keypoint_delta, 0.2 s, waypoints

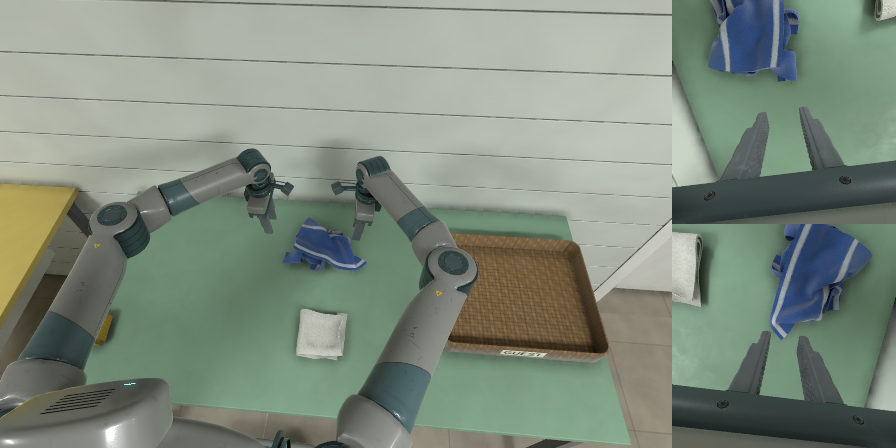R 44 1032 717, -13 99 1, 8 0 100, 35. L -218 1030 745, 2 100 4, -13 4 -99, 41. Base. Camera 1228, -1 81 58, 100 2 0

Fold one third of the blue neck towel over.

R497530499517502502495498502 L510525464519502560521478544 B500500500
